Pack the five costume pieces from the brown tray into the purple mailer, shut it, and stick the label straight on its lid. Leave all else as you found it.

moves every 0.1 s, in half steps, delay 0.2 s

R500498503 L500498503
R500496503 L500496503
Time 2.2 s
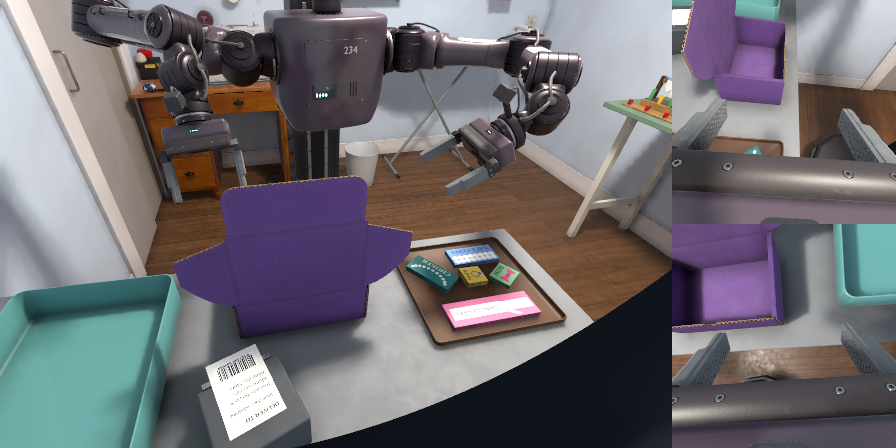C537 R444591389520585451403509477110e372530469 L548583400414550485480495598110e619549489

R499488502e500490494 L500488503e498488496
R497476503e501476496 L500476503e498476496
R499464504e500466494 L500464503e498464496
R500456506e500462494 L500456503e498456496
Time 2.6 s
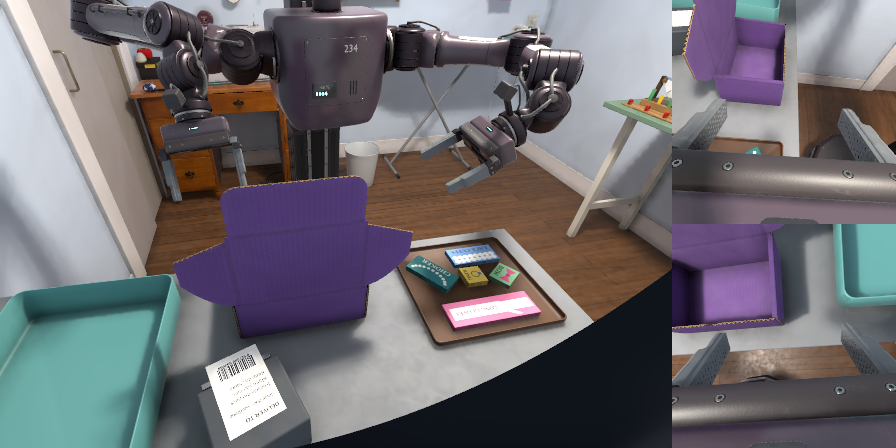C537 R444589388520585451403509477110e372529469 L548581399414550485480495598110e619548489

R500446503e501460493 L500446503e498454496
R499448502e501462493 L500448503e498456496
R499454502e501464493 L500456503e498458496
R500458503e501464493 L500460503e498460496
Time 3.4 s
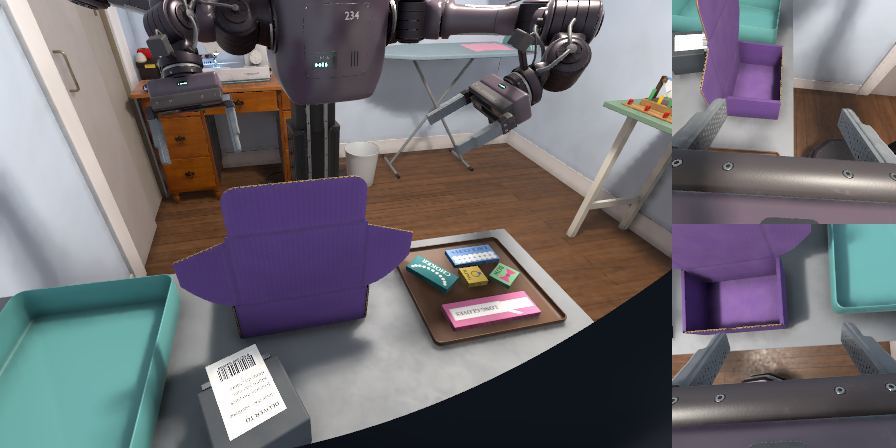C537 R444570389520585451403509477110e372512469 L548562399415550485480495598110e619530489

R499464504e500468494 L499462504e498464496
R500464503e501466493 L500462503e498462496
R499464502e501468493 L500464503e498464496
R499466502e500468494 L500466503e498466496
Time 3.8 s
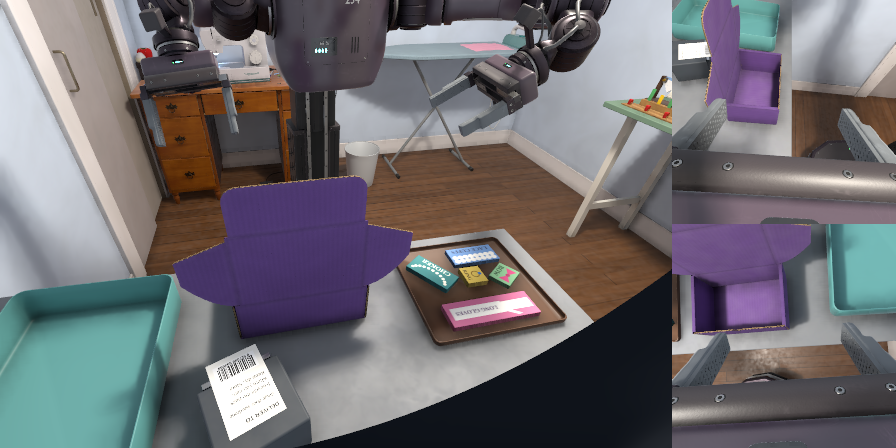C537 R444562389520585451403509477110e372504469 L548554400414550485480496598110e619522489

R499464504e500468494 L500464503e498466496
R499462504e500466494 L500462503e498464496
R500462503e501466493 L500462503e498462496
R500464503e499468492 L500466503e498464496
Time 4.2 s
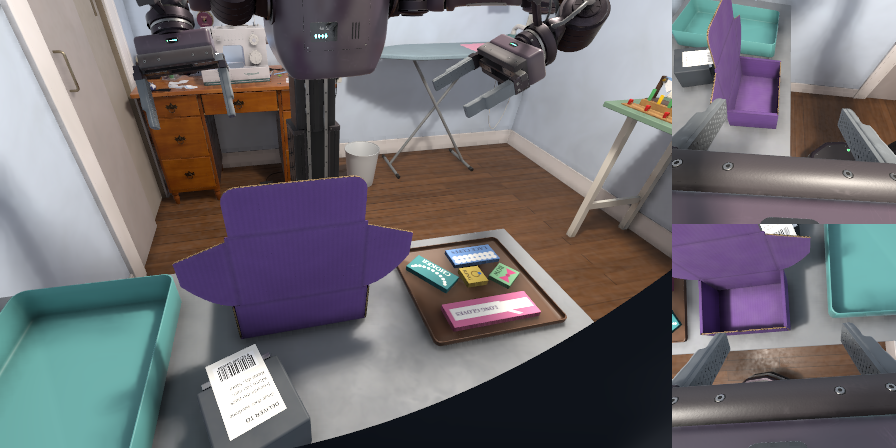C537 R444554389520585451403509477110e372496469 L548547400414550485480495598110e619514489

R499464504e498466493 L500466503e498464496
R499468504e500462494 L500468503e498462496
R500478503e501472493 L500476503e498472496
Le498486496
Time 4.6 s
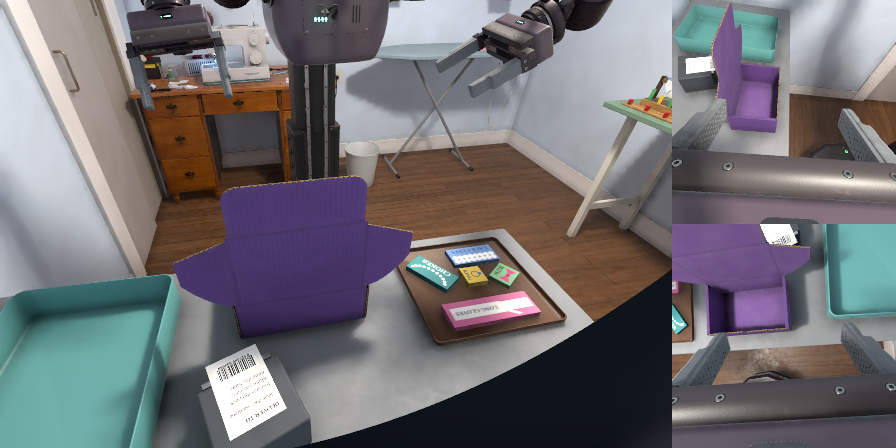C537 R444547389520585451403509477110e372488469 L548539399414550485480495598110e619506489

hold
hold
hold
hold
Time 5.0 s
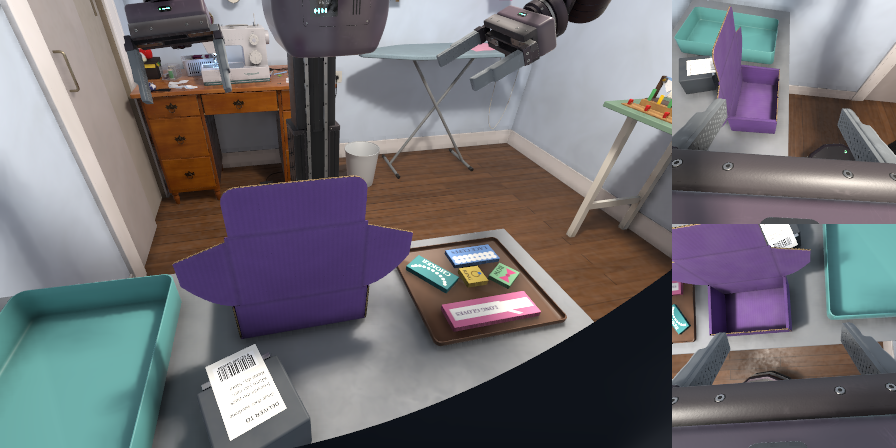C537 R444545389520585451403509477110e372483469 L548537400415550485480495598110e619502489

R499496504 B500500499
B504498491
B510495474
B517491457
B521489446
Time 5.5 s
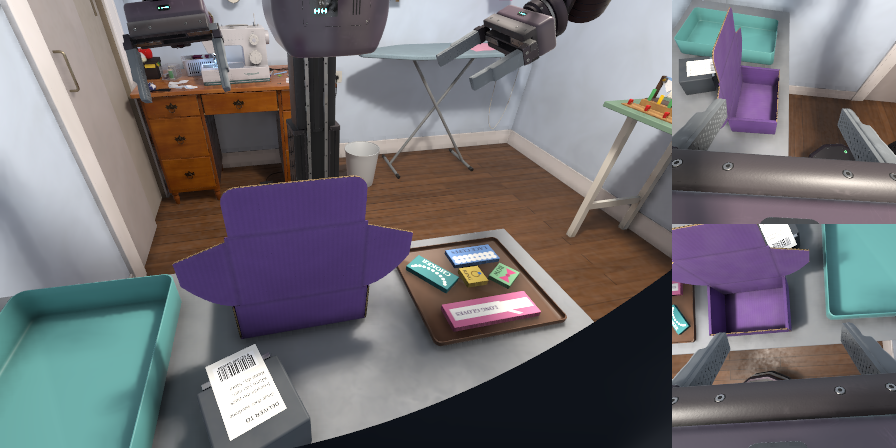C537 R443545389519585451403509478110e371483469 L547537399414550486481496598110e619502487

B522488442
B520489447
B516491459
B509495477
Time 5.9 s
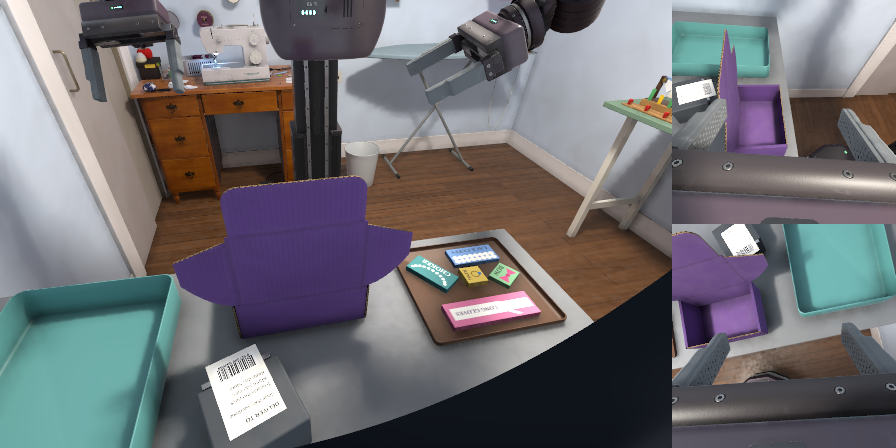C537 R422545387511585449401509493110e364484478 L527538381413550499496495600110e611502459

hold
hold
hold
hold
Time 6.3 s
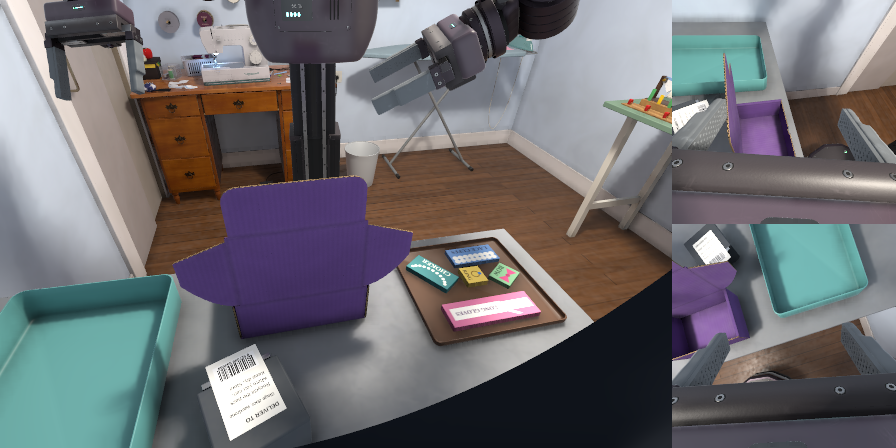C537 R410545389507585448400510502110e361483485 L514537374414550506505495600110e606502445

hold
hold
hold
hold
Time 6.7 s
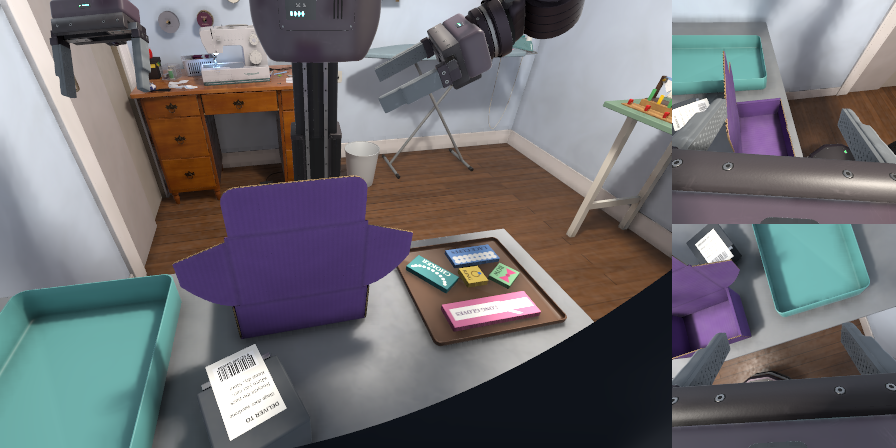C537 R412545389507585448400509501110e361483484 L516537375413550506504495600110e606502445

hold
hold
Re495516488
Re489536482
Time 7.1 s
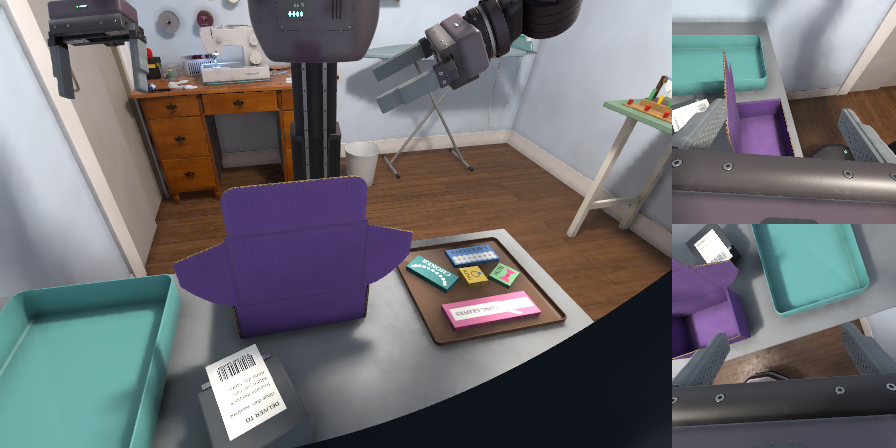C537 R411545389507585448400509501110e361483484 L515537375413550506504495600110e606502445

Re487550478
Re490546478
Re491542479
Re494536479
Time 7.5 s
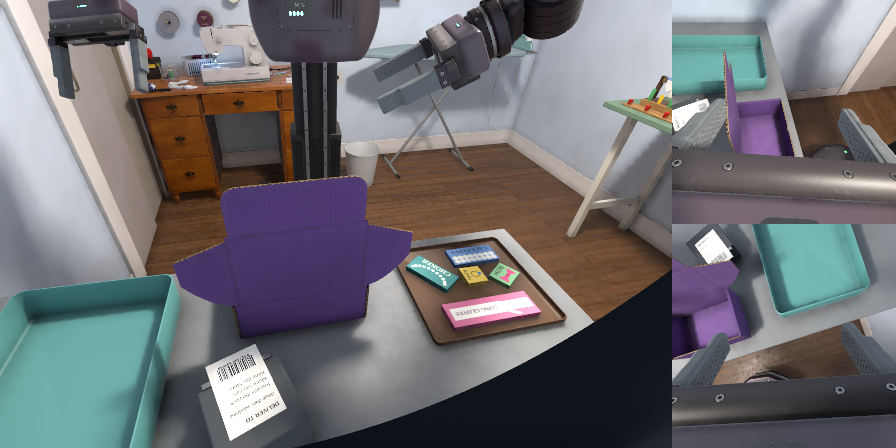C537 R411545389507585448400509501110e359489482 L515537374413550506504495600110e606502445

Re496530480
Re496526483
Re496526483
hold
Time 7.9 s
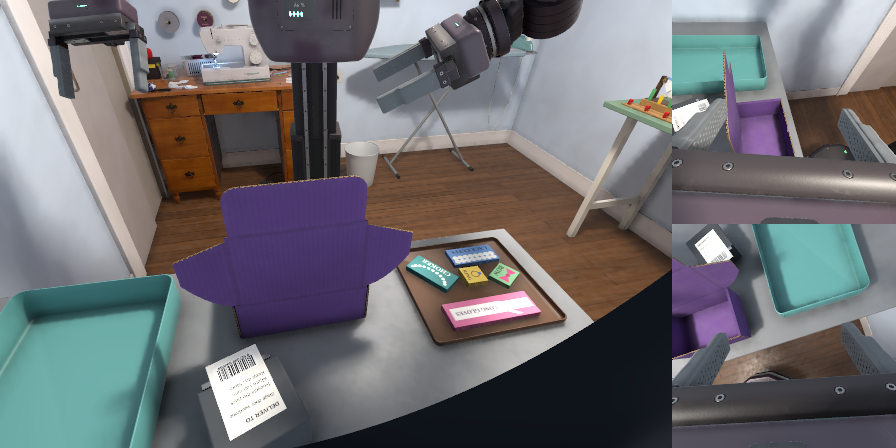C537 R411545389508585448400509501110e358496480 L515537375413550506504495600110e606502445

Re498514487
Re497518485
hold
Re499512486
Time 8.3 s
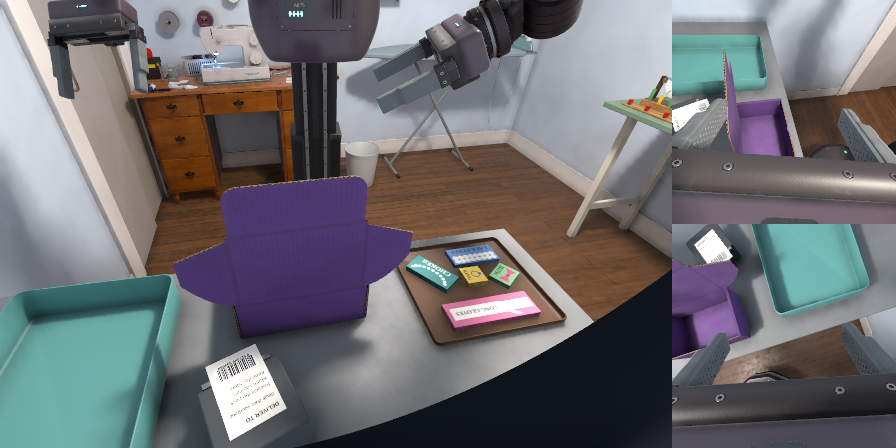C537 R411545389507585448400509501110e358500478 L515537374413550506504495600110e606502445

hold
Re499514489 Le497500495
hold
Re499510489 Le497498495
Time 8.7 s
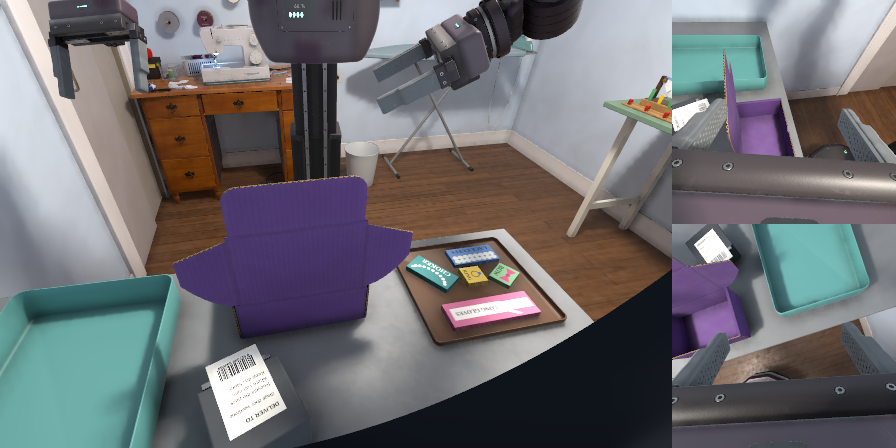C537 R411545389507585448400509501110e357502477 L515537374413550506504495600110e606502445

R504504498500494500460 L509506505500500497500
R510510482497482500460 L525520505501498493500
R517522470497470500460 L547536506500494487500
R525530458497458500500 L571554506500490479500
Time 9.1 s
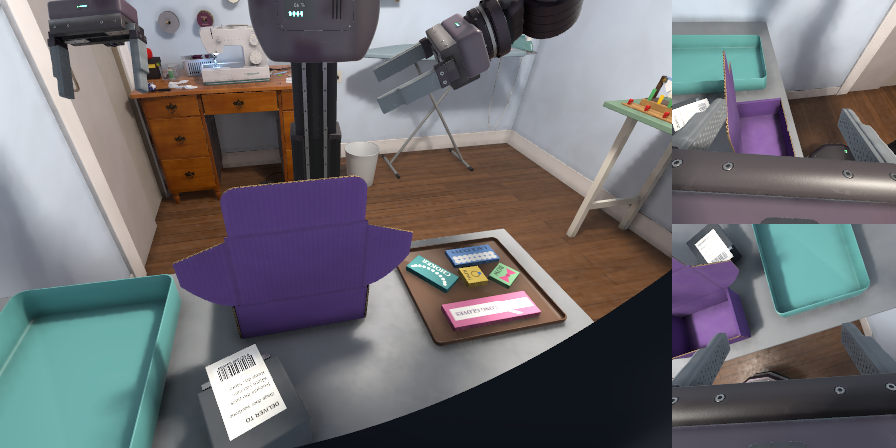C537 R411545388508585448400509499110e357505476 L516538375414550506504495600110e606502445

R529532451497450500460 L586566507499490473500
R529534451496448499460 L592572510501490472500
R529534451494448500460 L592572510501490472500
R527532452494448500470 L592572510501490472500
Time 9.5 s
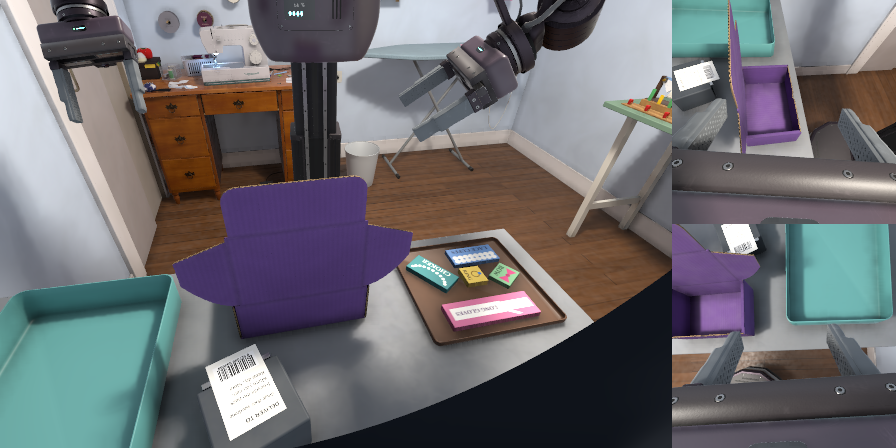C537 R416551379523584451405509470075e358504472 L530549375422562501497495600110e609501449

R527534452496448499500 L592570510501490472500
R525534453496450499500 L592568510501488472500
R525534453494450500500e524496426 L590568508501488472500
R526534454494450500500e532492419 L589568510501490472500
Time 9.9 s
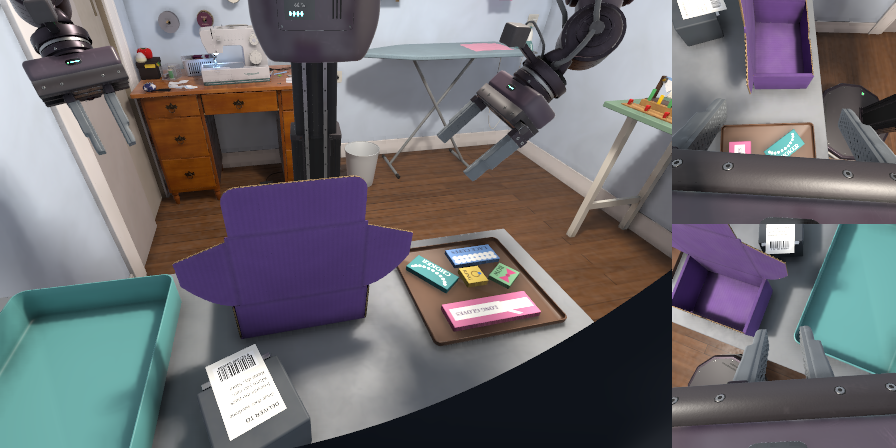C537 R422559368541583462424508435030e359504461 L550565377437577496489496599110e611501454

R526532454494448500500e538494412 L579560509502492476500
R522534456496450502500e549502408 L560544507500492482500
R522534456497450500500e562498403 L537526506499496489500
R524536457497448500500 L516510506500498494500
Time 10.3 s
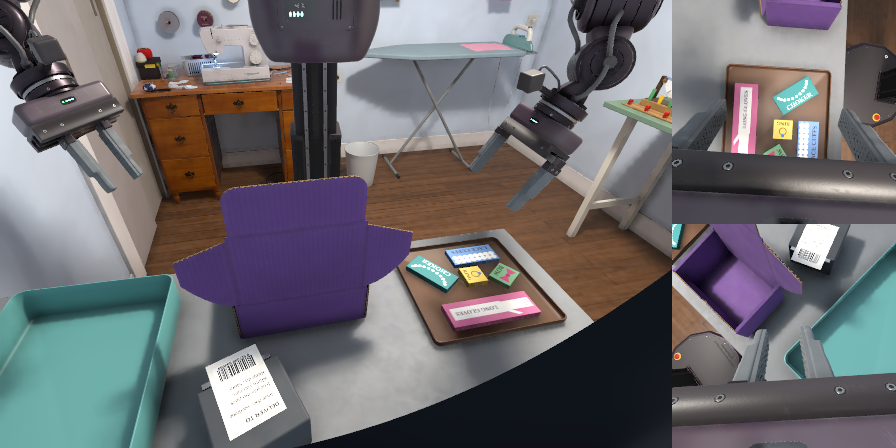C537 R427567357553582477454505411030e365503444 L569580378454588492480499598110e613502457

R520534454494448500500
R521536457496450499500
R518532460497456500500e636488405
R513524466496464502500e626492429
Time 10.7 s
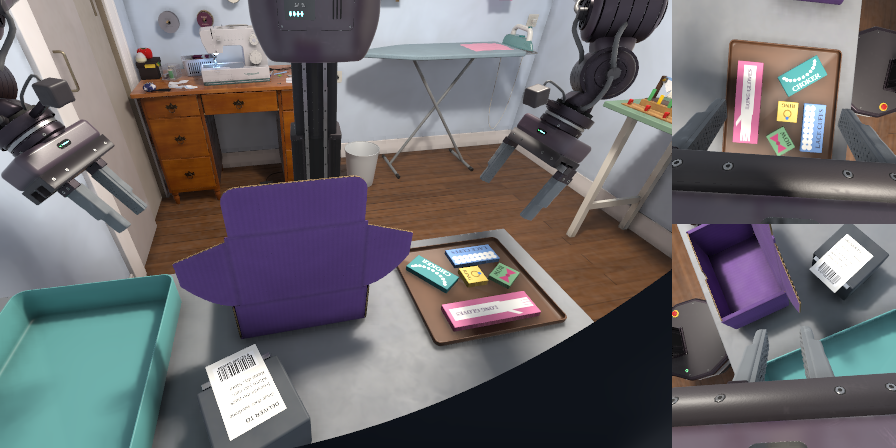C537 R432576347558582498492503400030e381502423 L574583379459591491478500598110e613502458

R508510478493476502500e590506459
R504502495496488502500e545508481
hold
hold
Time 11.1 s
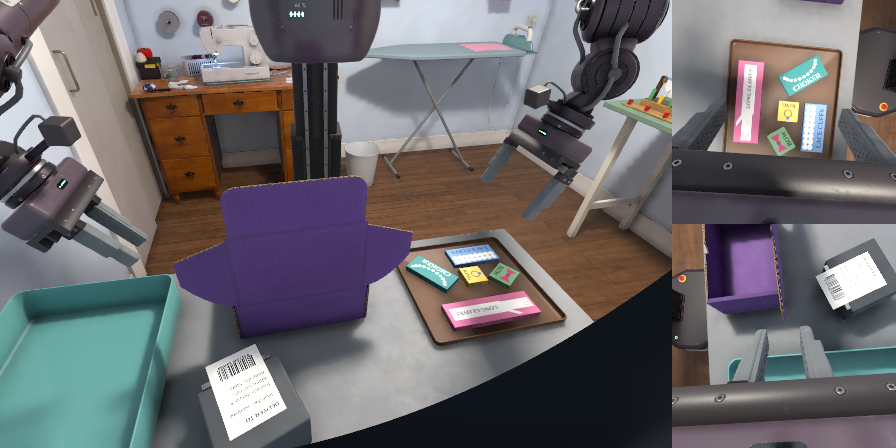C537 R435581339556582512520501402030e405501409 L574583378459591491478500598110e613502458

R497498503
hold
R502500504
hold
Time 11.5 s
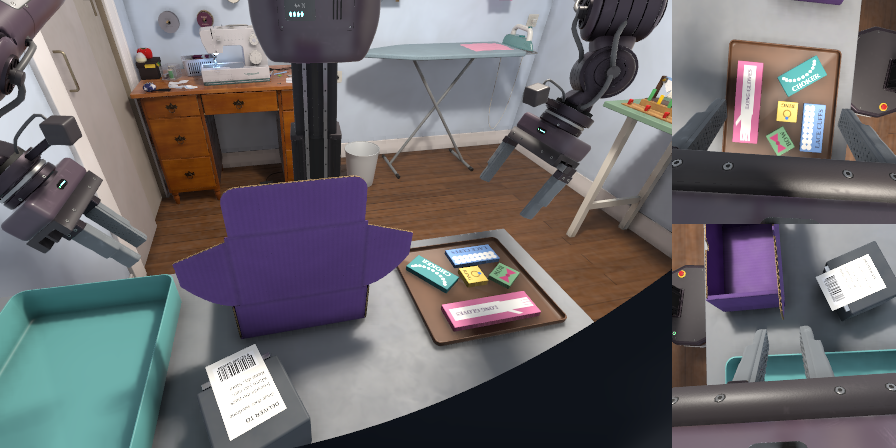C537 R435581339556582512521500402030e406501408 L574583379459591491478500598110e613502458

hold
R498498509 L496496505
R498498512 L496496505
hold
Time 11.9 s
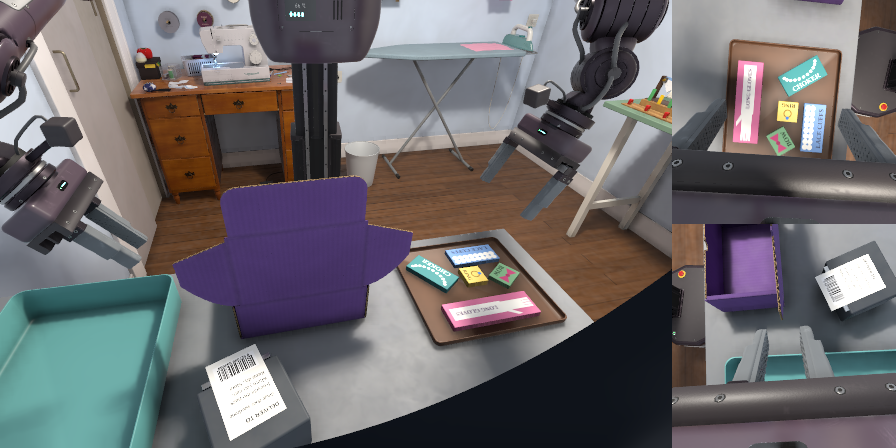C537 R435581339556582512521500402030e406501408 L574583379459591491478500598110e613502458

hold
hold
L502516494500500500460
L505536485500500500460
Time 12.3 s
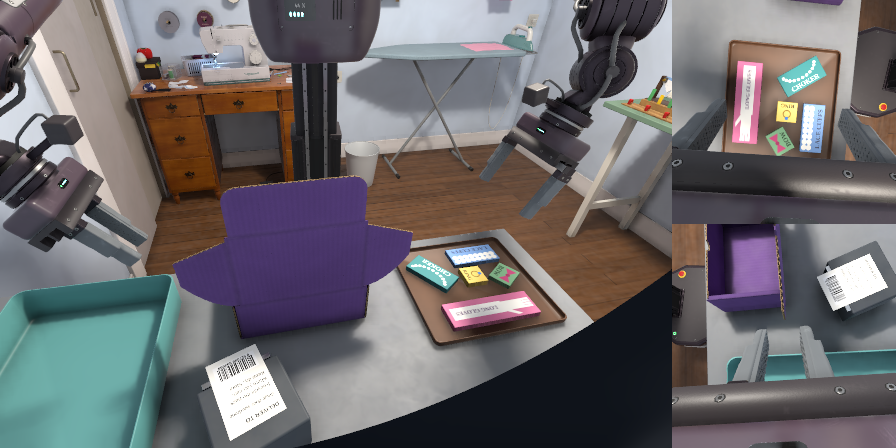C537 R435581339556582512521500402030e404500409 L573583379459591491478500598110e614502459

L508560475500500500460
L511578465499500502500
L512588461499500502464
L512588461
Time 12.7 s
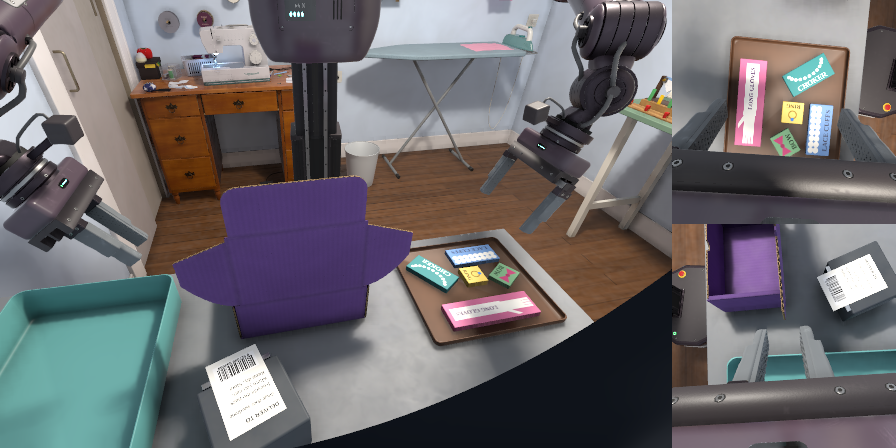C537 R435581339556582512521500402030e405500409 L575591375458591491478500598102e611505454

L513586464
L511582465
L508562472499500502500
L504542483
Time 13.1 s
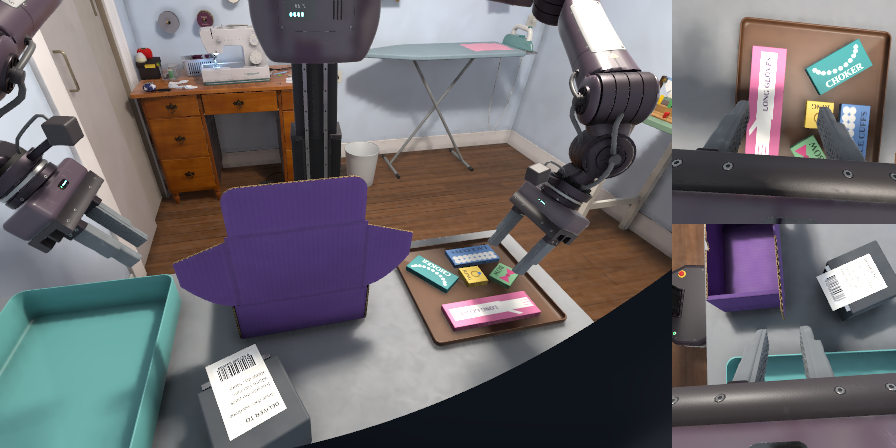C537 R435581339555582512521500402030e404500409 L578610366457590491479499598066e603513442

L504518493498500499500
L502504501
hold
hold
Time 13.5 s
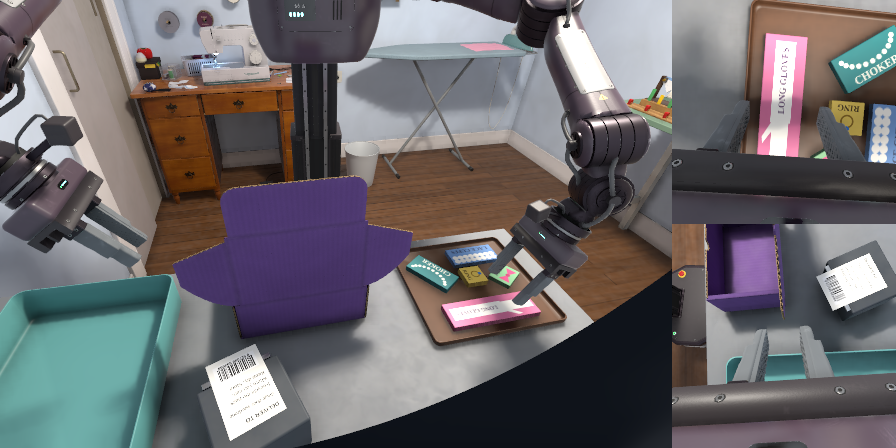C537 R435581339556582512521500402030e404500409 L579621361457590491479499598066e595519435

L493516502
L489534501
L486544501
L486542501
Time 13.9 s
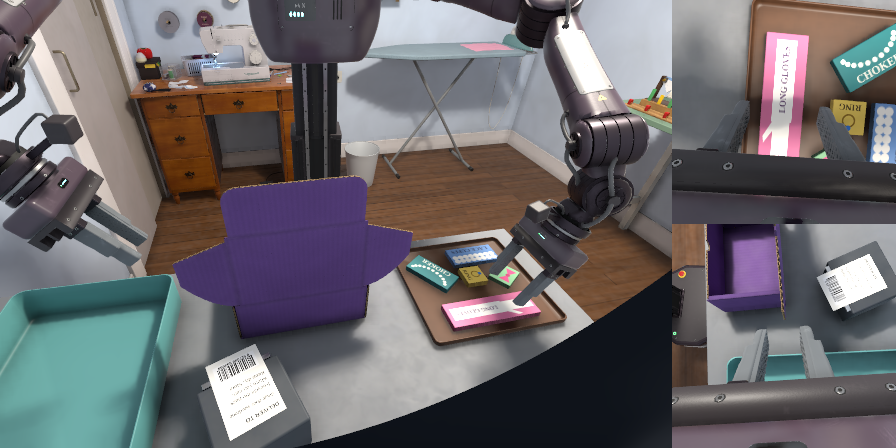C537 R435581339556582512521500402030e404500409 L579622361457590491479500598066e595520435

L492538503
L496530505
L496522505
L499516504
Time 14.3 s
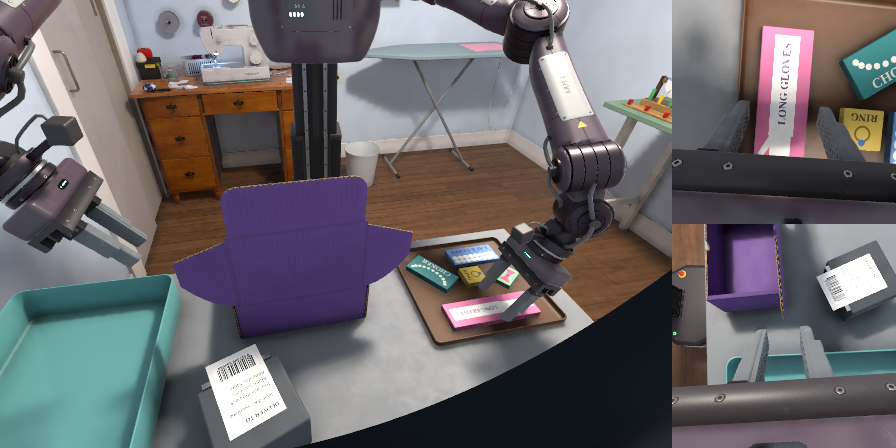C537 R435581339556582512521500402030e404500409 L576632361457590491479500598066e589526432

R500498506 L499508504
hold
hold
L499496504498500499476
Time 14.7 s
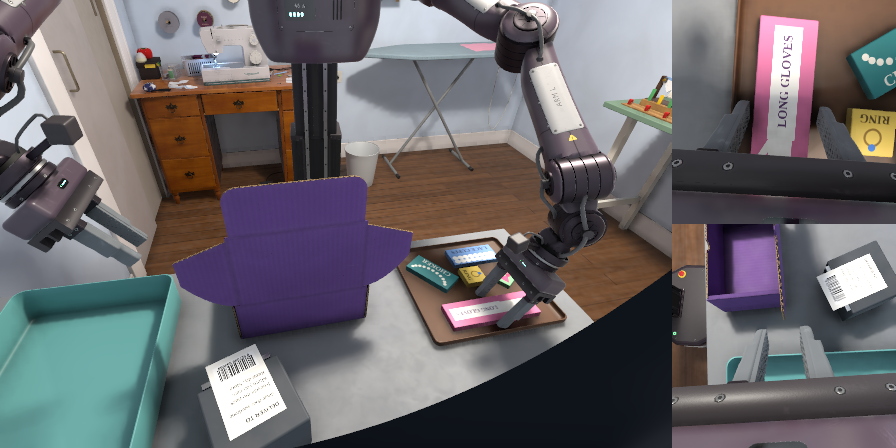C537 R435581339556582512521500402030e404500409 L576636361457590491479500598066e586529431

hold
hold
hold
hold
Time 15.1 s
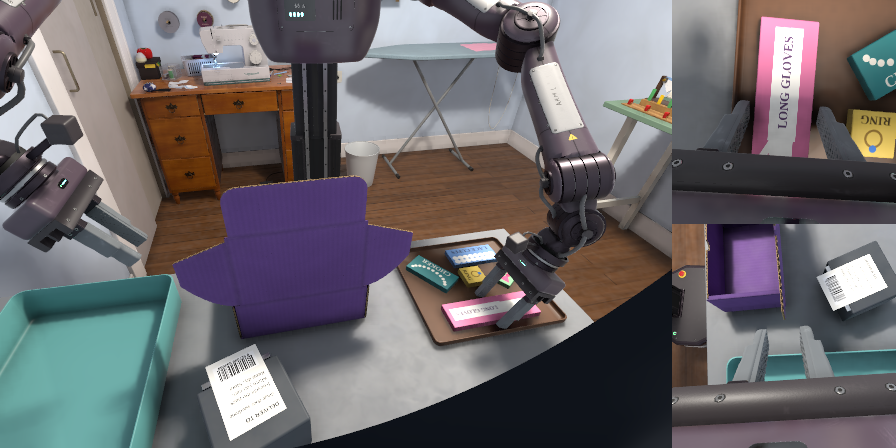C537 R435581339556582512521500402030e404500409 L576636361458590491479500598066e587529431

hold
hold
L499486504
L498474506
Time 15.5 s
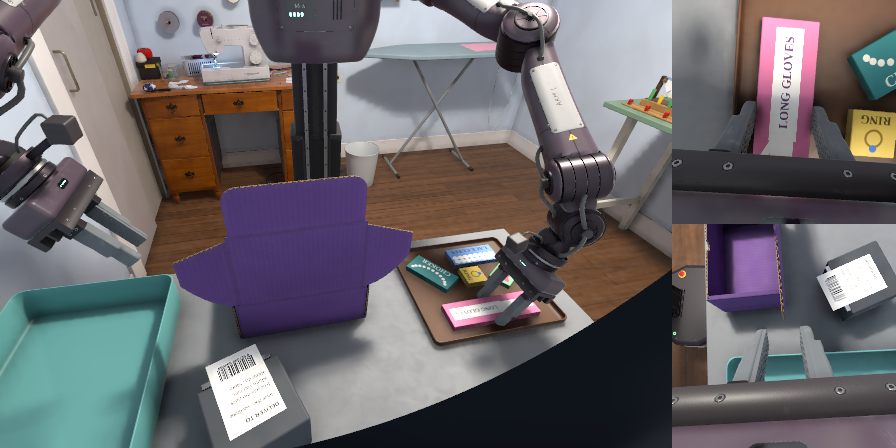C537 R435581339556582512521500402030e404500409 L576636361458590491479500598053e587529431

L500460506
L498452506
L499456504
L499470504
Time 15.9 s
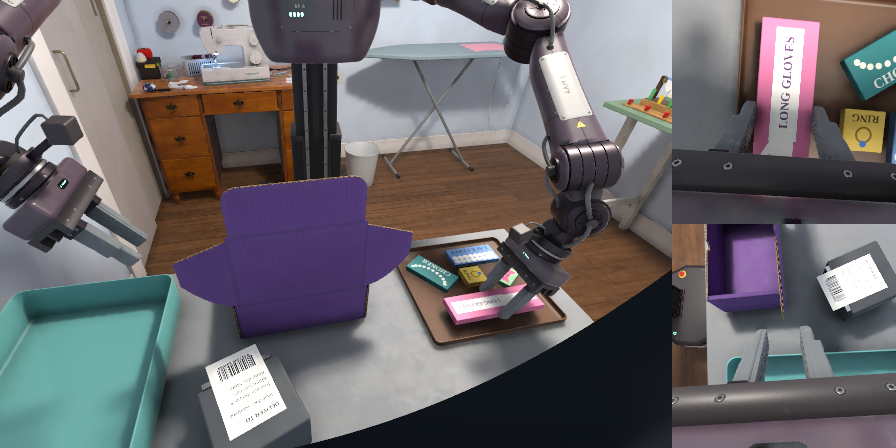C537 R435581339556582512521500402030e404500409 L576630361458590490479501598054e591526433

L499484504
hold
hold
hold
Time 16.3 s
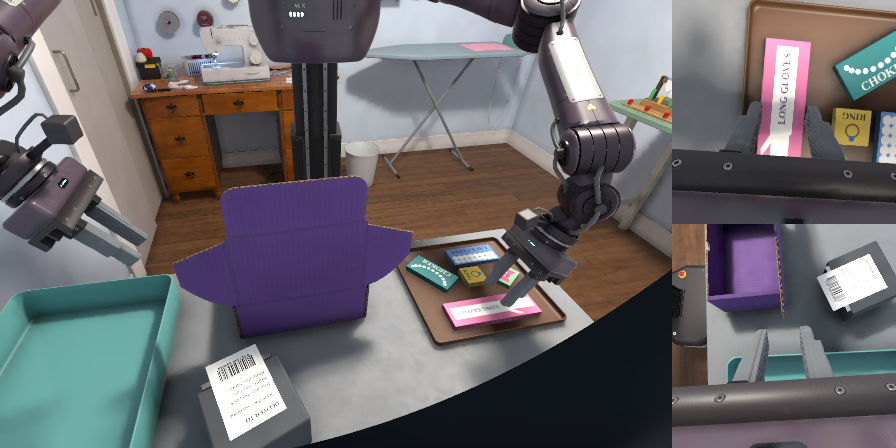C537 R435581339556582512521500402030e404500409 L576625361458590490479500598042e594521434

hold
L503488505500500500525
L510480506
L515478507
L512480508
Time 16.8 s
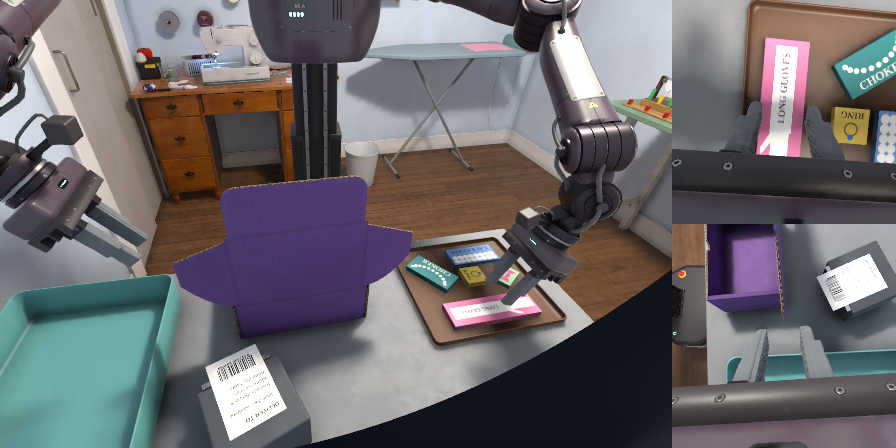C537 R435581339556582512521500402030e404500409 L577623361458590491479500598042e594521434

L506488505
hold
L499498504500502500500
hold
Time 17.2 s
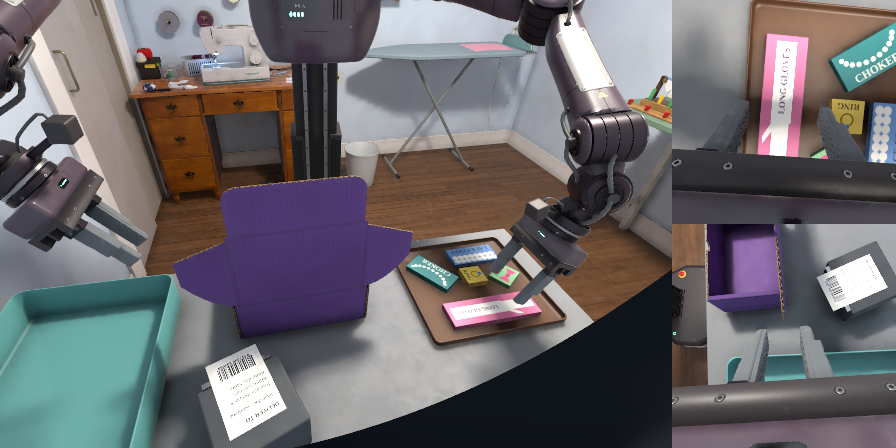C537 R435581339556582512521500402030e404500409 L579620362458590491479500598067e596519436

L497496503500500500500
R500498506
hold
L500498503
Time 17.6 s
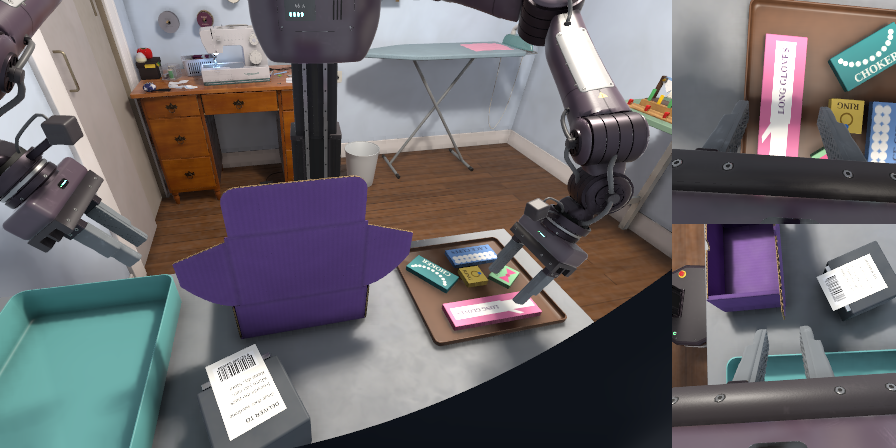C537 R435581339556582512521500402030e404500409 L579620362458590491480500598067e596519435

hold
L497502503
L495516503
L490532502
L489544501
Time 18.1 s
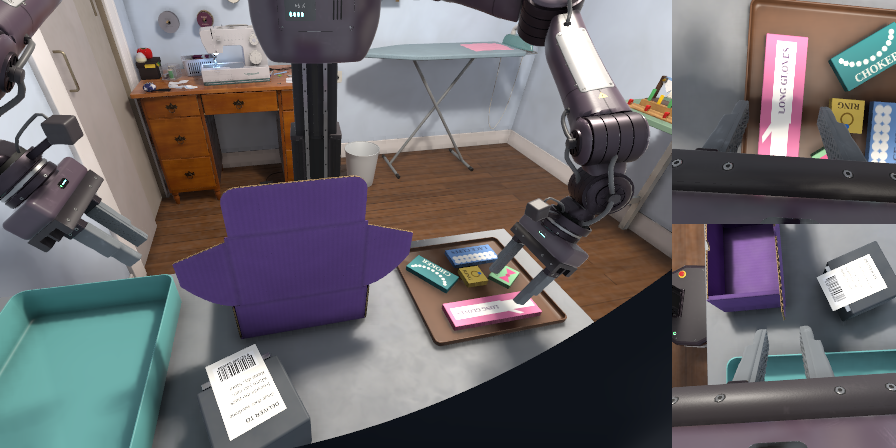C537 R435581339556582512521500402030e404500409 L579621362458590491480500598067e596519435

L490546499
L493540502
L496530505
L499522504
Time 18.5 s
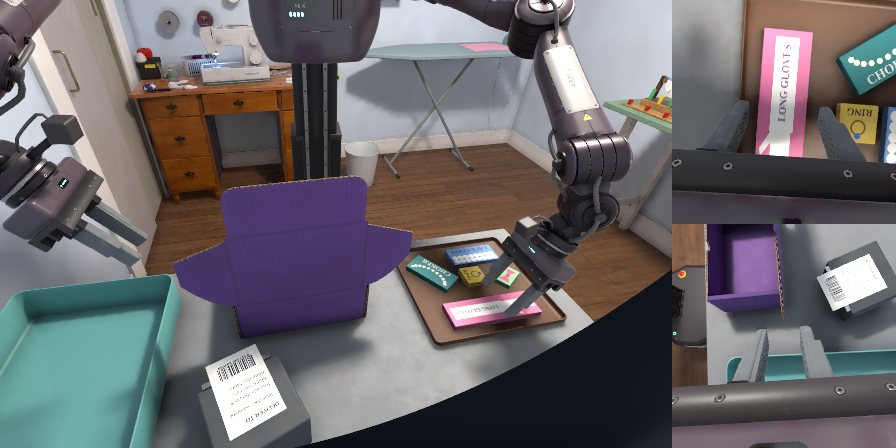C537 R435581339556582512521500402030e404500409 L577630361457590491480500598067e591525433

L499518504
hold
hold
hold
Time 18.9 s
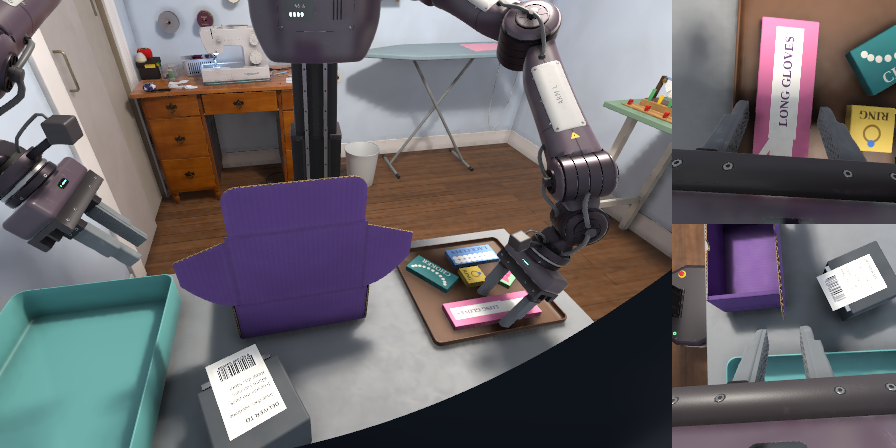C537 R435581339556582512521500402030e404500409 L577636361457590491480500598067e587529431

L499498504500500500475
hold
hold
hold
hold
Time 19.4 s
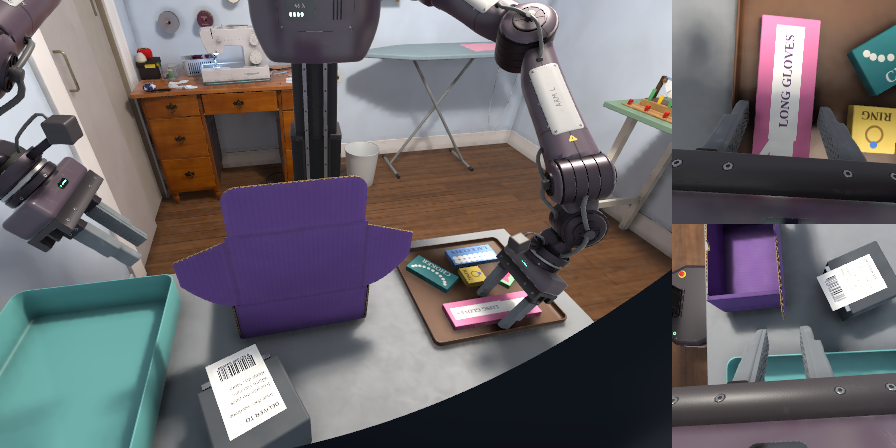C537 R435581339556582512521500402030e404500409 L577636361457590491480500598067e586529431

hold
L499494504
L499486504
L499474504
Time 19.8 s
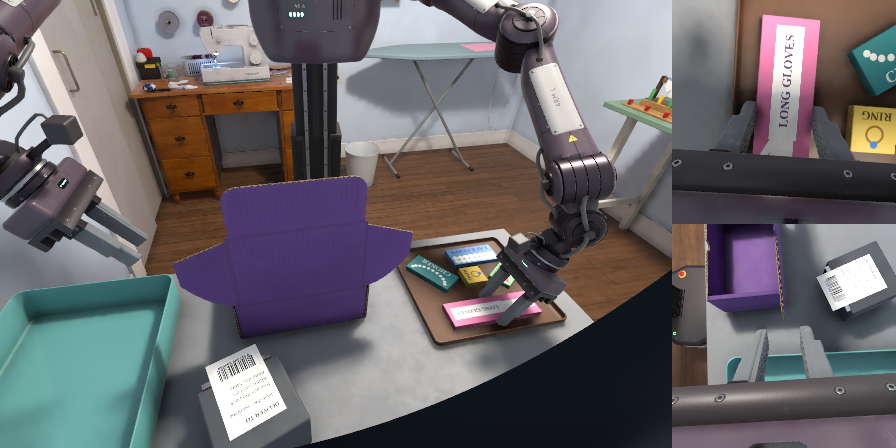C537 R435581339556582512521500402030e404500409 L577636361457590491480500598053e586529431

L498460506
L498452506
L499458507
L500470506
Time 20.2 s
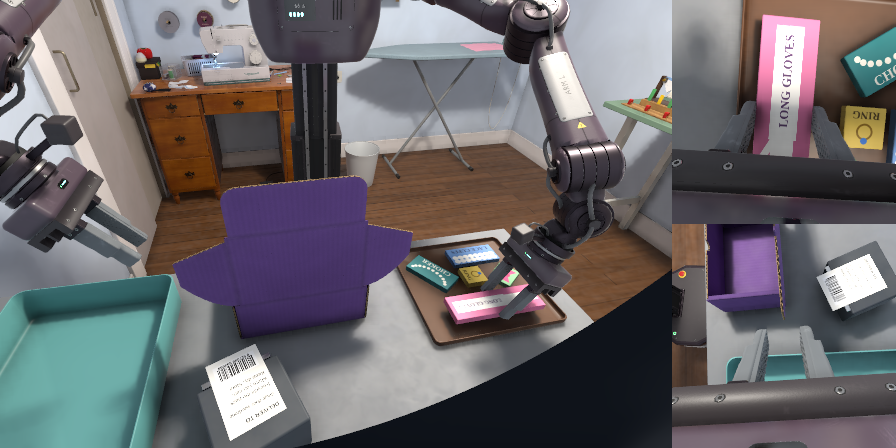C537 R435581339556582512521500402030e404500409 L577630361458590491479500598053e590526432

L497482503
hold
hold
hold
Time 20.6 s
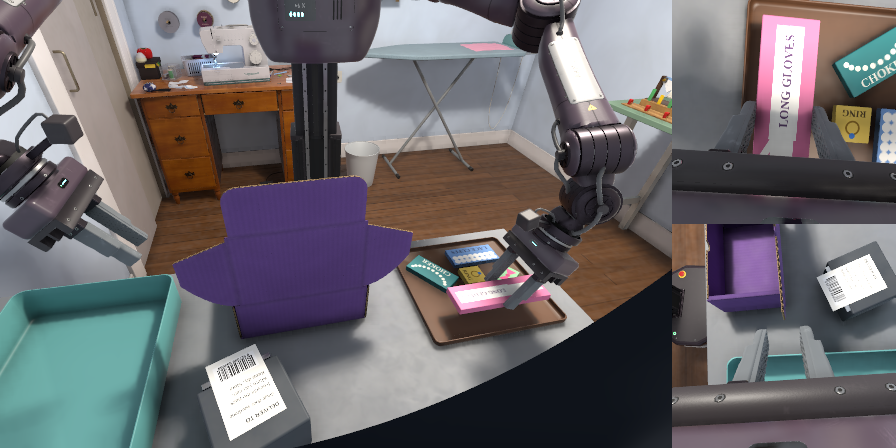C537 R435581339556582512521500402030e404500409 L577625361458590491480500598053e594521434

L484488515
L464476527
L445462540500498500500
L427452551
L416450552499498502500
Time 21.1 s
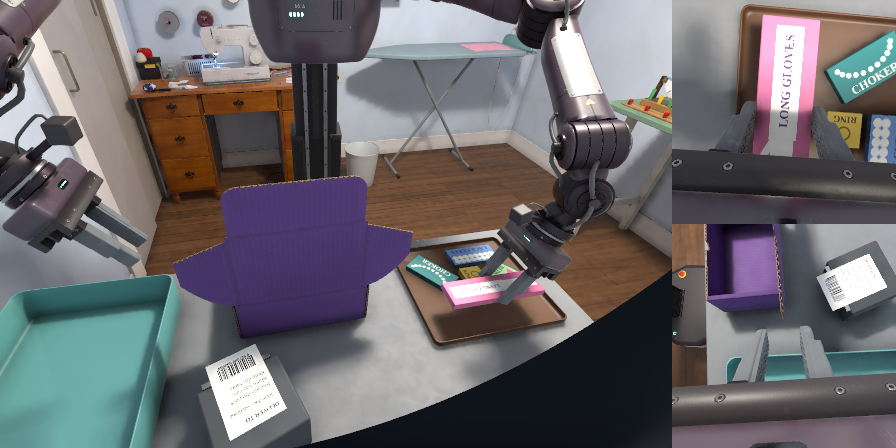C537 R435581339556582512521500402030e404500409 L573623364458590491479500598053e597519437

L410452547
L404458539
L399466529502498501500
L395474518
